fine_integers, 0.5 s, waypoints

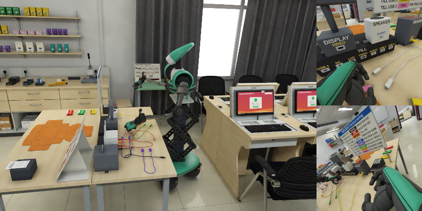R 400 -287 217, -13 90 -41, 99 14 0, 11, tips 17 28 107, 17 65 108, 6 43 74, -10 40 66, -21 39 59. L 513 342 23, -6 -52 -85, -99 11 1, 10, tips 17 -29 107, 17 -65 108, 7 -44 75, -10 -40 66, -22 -39 60. Base. Camera 592 2180 934, -16 -92 -35, -99 16 3
40013,-28697,21669,-13807,-15960,-8979,1149,1730,2784,10680,1735,6545,10818,638,4321,7382,-960,4018,6596,-2144,3879,5947,51325,34220,2312,17917,-20018,4966,1040,1724,-2897,10676,1744,-6501,10792,652,-4374,7463,-978,-3998,6567,-2152,-3871,5969,0,0,0

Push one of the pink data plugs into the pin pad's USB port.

40011,-28696,21669,-13808,-15956,-8973,1181,1737,2779,10681,1729,6522,10816,636,4354,7361,-963,4031,6600,-2127,3878,5950,51132,33603,1928,17735,-20148,4914,1087,1727,-2890,10669,1751,-6557,10791,644,-4403,7444,-983,-3997,6577,-2055,-3873,5969,0,-13,0
